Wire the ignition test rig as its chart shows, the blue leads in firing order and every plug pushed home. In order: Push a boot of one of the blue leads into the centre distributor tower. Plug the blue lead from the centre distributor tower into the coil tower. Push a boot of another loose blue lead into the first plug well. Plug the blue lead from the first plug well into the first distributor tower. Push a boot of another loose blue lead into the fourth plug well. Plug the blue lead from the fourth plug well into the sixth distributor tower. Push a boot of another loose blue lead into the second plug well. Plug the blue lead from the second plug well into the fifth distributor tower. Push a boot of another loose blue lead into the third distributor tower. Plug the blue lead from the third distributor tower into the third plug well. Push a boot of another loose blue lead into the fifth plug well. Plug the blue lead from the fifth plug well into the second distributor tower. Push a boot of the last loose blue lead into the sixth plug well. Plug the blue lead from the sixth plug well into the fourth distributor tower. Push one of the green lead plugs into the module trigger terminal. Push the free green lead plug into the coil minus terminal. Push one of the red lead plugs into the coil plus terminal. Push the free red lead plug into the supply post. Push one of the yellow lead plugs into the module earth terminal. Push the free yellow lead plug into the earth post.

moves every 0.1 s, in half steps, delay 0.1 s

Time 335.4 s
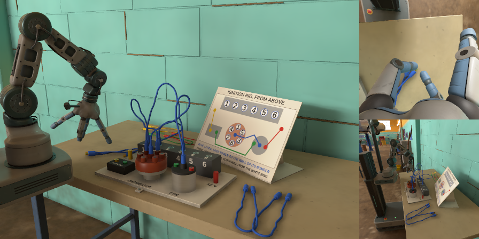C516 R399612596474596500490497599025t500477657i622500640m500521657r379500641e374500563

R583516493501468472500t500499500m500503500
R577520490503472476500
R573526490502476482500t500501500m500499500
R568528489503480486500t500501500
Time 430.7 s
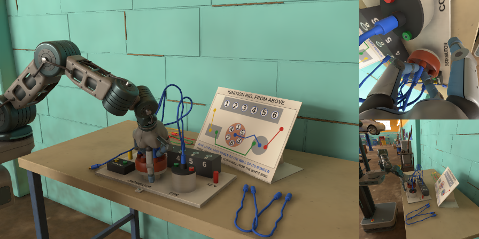C516 R476605527505581558400501508008t500487656i598500655m500515656r399500654e415521494

hold
hold
R500506498
R500500498t500520488m500468478
R500500498t500514492i507500497m500476485r497500499
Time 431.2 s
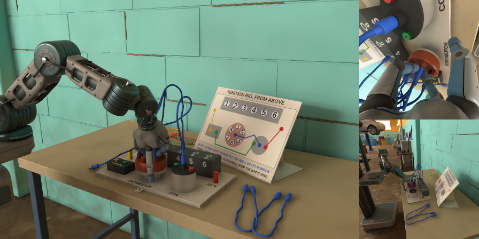C516 R476605527505581558400500508009t500487656i598500655m500515656r399500654e415521494

R500500498t500501498i514500492m500493495r485500491
Rt500492501i520500488m500506500r484500490
R500500498t500491502i515500490m500508501r482500488
Rt500491502i512500491m500508501r487500490
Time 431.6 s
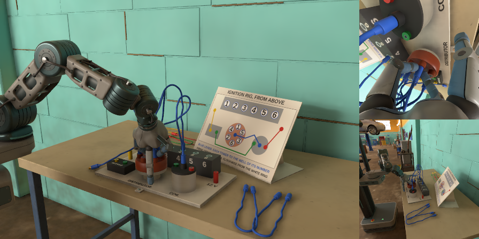C516 R476605527505582557400500508019t500481656i615500646m500518656r384500645e415521494

R500498498t500496501i509500492m500505501
R499488490t500499500m500501500
R496474477t500501500m500499500
R494460461
